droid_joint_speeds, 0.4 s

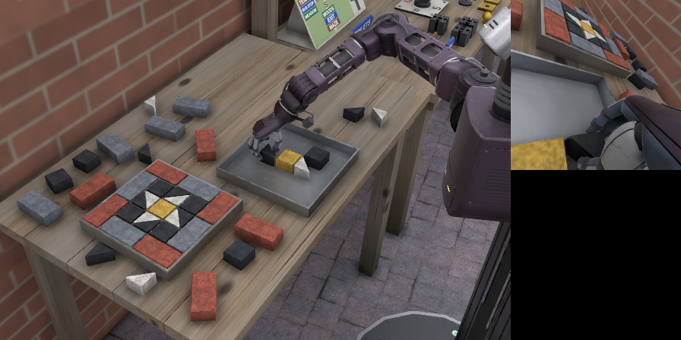R joints 93 61 -114 101 67 -35 33, 530 -238 27, -1 1 -100, 94 35 0, 24, tips 12 21 104, 20 56 105, 4 57 105, -8 35 47, -18 34 43. Torso joints 615. Base. Camera 372 951 1002, 12 -75 -65, -99 -16 0

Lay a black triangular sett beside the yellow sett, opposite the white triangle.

[0.01, 0.00, 0.00, 0.00, 0.01, -0.01, -0.01, 0.71, -0.003, -0.036, 0.008, 0.003, 0.020, 0.005, 0.000, 0.018, 0.005, 0.001, 0.000, -0.001, -0.001, -0.002, 0.000, 0.000, 0.000, 0.000, 0.000]
